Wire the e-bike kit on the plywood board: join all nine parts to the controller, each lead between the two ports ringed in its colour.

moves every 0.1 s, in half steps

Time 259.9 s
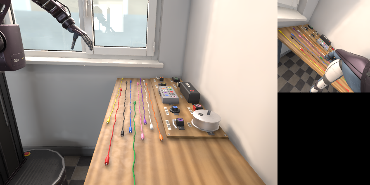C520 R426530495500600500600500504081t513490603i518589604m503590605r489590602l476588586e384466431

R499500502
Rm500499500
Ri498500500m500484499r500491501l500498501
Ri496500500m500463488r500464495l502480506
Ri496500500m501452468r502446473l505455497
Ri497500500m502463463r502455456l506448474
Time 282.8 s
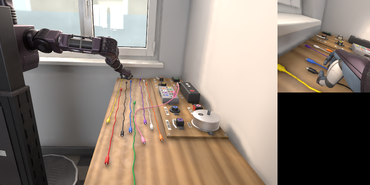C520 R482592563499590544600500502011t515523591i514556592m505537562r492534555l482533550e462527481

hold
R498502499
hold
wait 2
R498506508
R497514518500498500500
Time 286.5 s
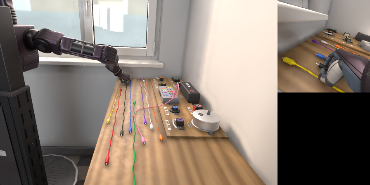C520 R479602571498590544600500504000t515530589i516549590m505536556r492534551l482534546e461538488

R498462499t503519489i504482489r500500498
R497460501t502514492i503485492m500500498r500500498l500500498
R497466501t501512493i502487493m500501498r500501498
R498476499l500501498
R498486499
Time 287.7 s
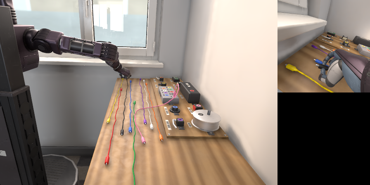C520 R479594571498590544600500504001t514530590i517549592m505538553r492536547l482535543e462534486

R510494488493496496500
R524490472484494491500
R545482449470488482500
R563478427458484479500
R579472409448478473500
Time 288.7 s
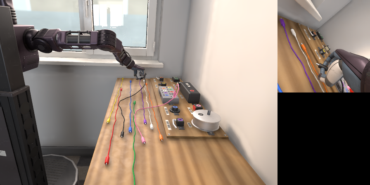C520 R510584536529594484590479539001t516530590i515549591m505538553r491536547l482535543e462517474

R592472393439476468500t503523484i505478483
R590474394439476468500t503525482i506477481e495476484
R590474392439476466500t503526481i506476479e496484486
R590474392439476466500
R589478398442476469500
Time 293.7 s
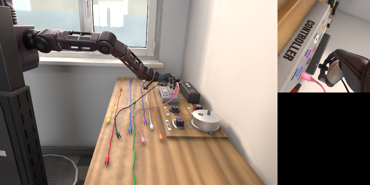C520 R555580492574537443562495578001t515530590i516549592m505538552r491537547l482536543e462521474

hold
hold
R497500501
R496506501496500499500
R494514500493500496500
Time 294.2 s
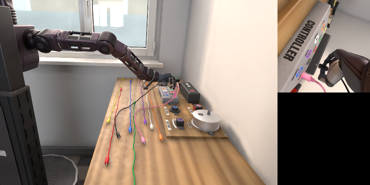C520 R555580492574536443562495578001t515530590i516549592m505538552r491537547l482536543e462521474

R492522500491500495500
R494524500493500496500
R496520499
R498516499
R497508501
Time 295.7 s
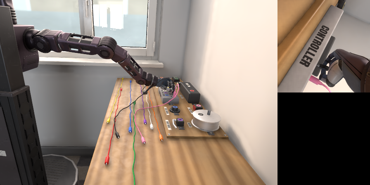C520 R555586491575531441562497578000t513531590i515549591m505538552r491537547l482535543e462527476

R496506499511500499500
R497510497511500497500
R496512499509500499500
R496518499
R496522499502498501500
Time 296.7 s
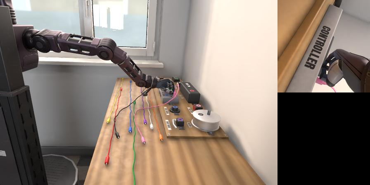C520 R554588491576534444562488577000t512532589i515550591m505538552r491537547l482535543e462529477

R497510503494500506500
R497508503
hold
hold
R497510501496498505500
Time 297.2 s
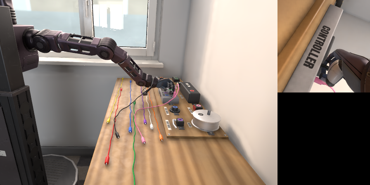C520 R554587491575534443563491577000t513532589i515550590m505538552r491537547l482535543e462528477

R497514503498498508500
R497518501
R496524501
R496526501499500502500
R495522503502500501500
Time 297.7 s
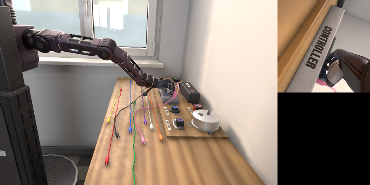C520 R555589491574535443563493578000t513532588i515550590m505538552r491537547l482535543e462529477

R495522503
Rt506523482i506474480
R495514503496498505500
R495508503494498506500
R497502503
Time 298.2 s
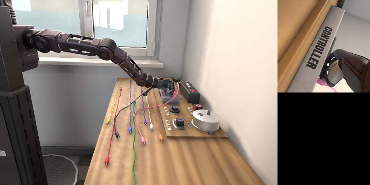C520 R555589491574536443563493577000t512533588i515551591m505538552r491537547l482535543e462528477

R495502503
hold
hold
R495502503t505518487i505479486
R496500501t501507497i501491497
Rt500499500i500501500
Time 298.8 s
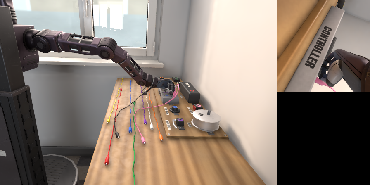C520 R555589491574536443563495578000t513532589i515551591m505538552r491537547l482535543e462527476

R496500501t500497500i500503500
R492500504t500495499i500504499
R487498508t501492502i500505500m500499504r500498502l500498502
R477492514t501493502i499504500m500499505r500497504l500499502
R465482518t501496501i499501500m500498507r500499504l500499504
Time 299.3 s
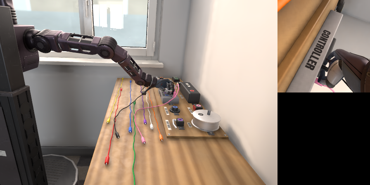C520 R552588492574536443562495578010t513524590i515557591m505537555r491535549l482534544e462525476

R449478530507504504500t501499500i500499500m500499506r500499503
R436474543518508510500m500500505l501498503
R425476567533514516500r500500502l501499503
R419482586545518523500r500500502
R415488603558524529500
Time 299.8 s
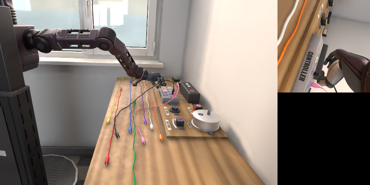C520 R537584505565553446569487571011t514523590i515556591m505537562r492534553l482533549e461516473

R416496614567528534500r500500502l500500501
R417498617570528537500l500500501
R417502619572528537500
R418502615570528537500r500500501
R416502614570528537500
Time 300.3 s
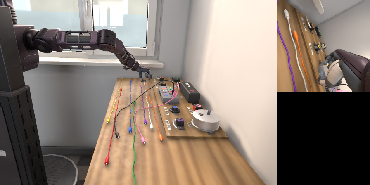C520 R516585533533591477588478541011t514523590i515556591m505537562r492534555l482533550e462519475

R416504616570528537500
R416506614570528537500
R420510607567528534500
R425514600563526532500
R438522579550520526500
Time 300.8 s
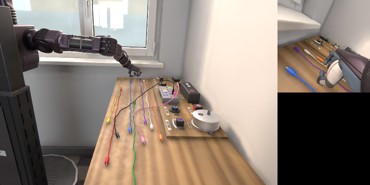C520 R495587561505596528599492509011t514523590i515556591m505537562r492534555l482533550e462527482

R455530557536514518500
R474530530520508510500
R489522513
R497512501502500501500
R498508499
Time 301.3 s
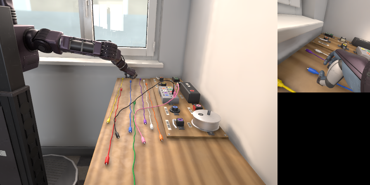C520 R489593570499590544600500502011t514523590i515556591m505537562r492534555l482533550e462532486

hold
hold
hold
R498506508
R497516518500498500500
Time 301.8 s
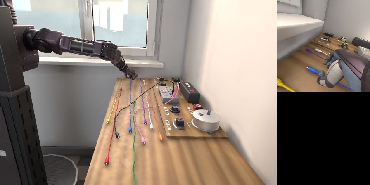C520 R489594571499590544600500502011t514523590i515556591m505537562r492534555l482533550e462533486

R496528532500496500500
R496536539500496500500
R496536532
R497530522501498498500
R497520510
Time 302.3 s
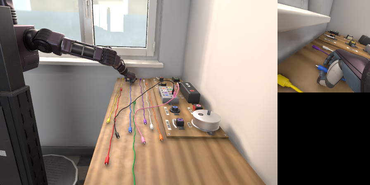C520 R489602578498590544600500505011t514523590i515556591m505537562r492534555l482533550e460541493

R497512503
R497506501
hold
hold
Rm500500501
Rt500504500i500495500
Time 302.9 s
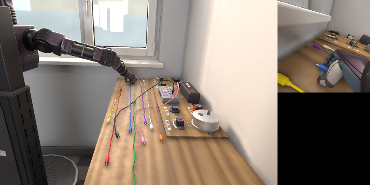C520 R489603578498590544600500505010t514523590i515556591m505537562r492534555l482533550e459542493

hold
R498498499
Rt500502500i500495500
Rt500502500i500495500
Rt500498500
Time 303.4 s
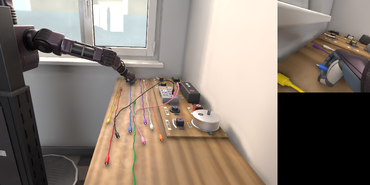C520 R489603578498590544600500505004t514527590i515549592m505537563r492534555l482533550e459542493

Rt501503498i501495497m500500499
Rt502515491i503486490m500500497r500500498l500500498
Rt504525483i505479482l501500498
Rt504526482i505479481m500500497r500500498
Rt504527482i505477481m500500497r500500498l501501498
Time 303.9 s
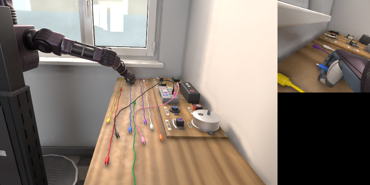C520 R489603578498590544600500505001t514529589i516547590m505537559r492534553l482533548e459542493

Rr500500498
Rm500500497r500500498l500500498
R500494500t505525481i506476480r500500498l500500498
R500486500
R501470498m500500498r500500498l500500498
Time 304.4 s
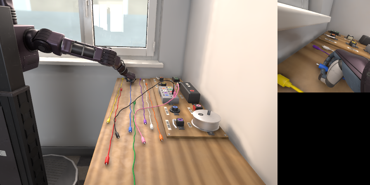C520 R489602578498590544600500505000t514530589i515548591m505537556r492534550l482534545e459541493

R502458492496498499500
R512450474487494494500m500500498r500501498l500501498
R523450453476490488500
R540456425462486480500
R551462403453482475500m500501499r500501499l500501499
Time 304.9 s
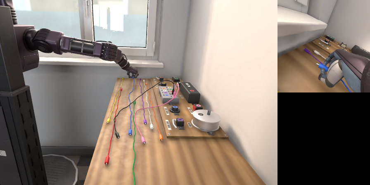C520 R495591567504596527599492513000t514530589i515548591m505537554r492535548l482535543e462533488

R560468389446478471500
R562470383442476469500
R562472381441476469500
R562472383441478469500
R562472381441478467500
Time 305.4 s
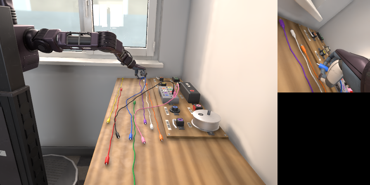C520 R511584537529594484590479539000t514530589i515548591m505538553r492536547l482535543e462520476

R562472383442478469500e492458460
R562474381441476469500e491458468
R562476381441476469500e490460472
R562476381441476469500
R562476381442478469500
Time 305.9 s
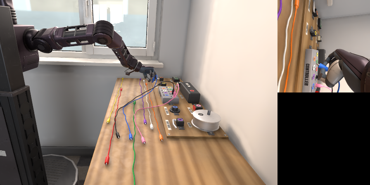C520 R528578508557567452574483565000t514530589i515548591m505538553r492536547l482535543e460509468

R562480387446480471500
R559488399452482472500
R555502423462486480500
R550512447475490486500
R540522473485494493500
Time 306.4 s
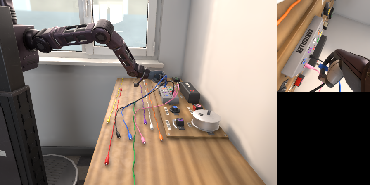C520 R542576488573539444563494577000t515530589i515548591m505538553r492536547l482535543e459508468

R526522489
R511518499
R502510501
R499504502
R497502501
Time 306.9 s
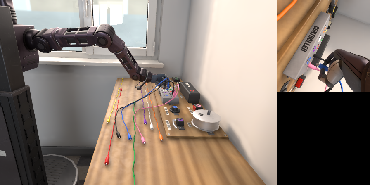C520 R546580486574537443562495578000t515530589i515548591m505538553r492536547l482535543e461512469

R497502501
R497500501
hold
hold
hold
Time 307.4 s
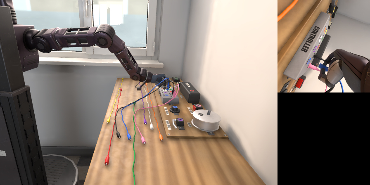C520 R545580487574537443562495578000t515530589i515548591m505538553r492536547l482535543e461513470

hold
hold
hold
R497506501495500496500
R496514501492500493500
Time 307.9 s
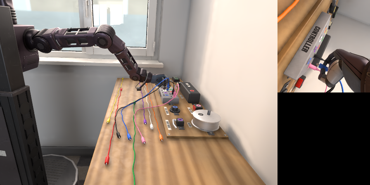C520 R545580487574536443562495578000t515530589i515548591m505538553r492536547l482535543e461513470

R496522501490500493500
R496524501492502493500
R497522501
R497516501
R498508499
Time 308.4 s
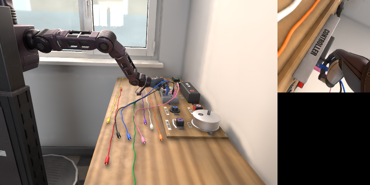C520 R545586486575529441563497578001t514530589i515548591m505538553r492536547l482535543e462519472

R497506501
hold
R499506502
hold
hold
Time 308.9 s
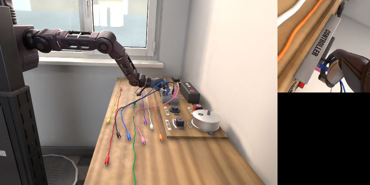C520 R545586486575529441563497578000t514530589i515548591m505538553r492536547l482535543e462520473

hold
hold
hold
hold
R497506501503498497500
